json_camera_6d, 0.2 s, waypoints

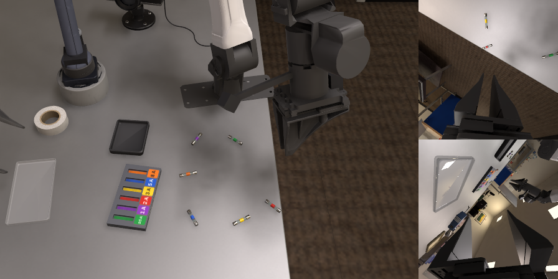R -328 13 711, 94 35 5, 35 -94 3, 75. L 126 11 711, 17 83 53, -20 -50 84, 19. Camera 1513, 1 -63 -78
{"right": {"position": [-0.328, 0.013, 0.711], "rotation": [-0.056, 0.008, 0.998, 0.350, -0.936, 0.027], "gripper": 0.075}, "left": {"position": [0.126, 0.011, 0.711], "rotation": [-0.965, 0.249, -0.080, -0.198, -0.500, 0.843], "gripper": 0.019}}

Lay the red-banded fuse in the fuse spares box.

{"right": {"position": [-0.328, 0.013, 0.711], "rotation": [-0.056, 0.008, 0.998, 0.350, -0.936, 0.027], "gripper": 0.075}, "left": {"position": [0.131, 0.034, 0.711], "rotation": [-0.967, 0.102, 0.235, 0.137, -0.569, 0.811], "gripper": 0.019}}
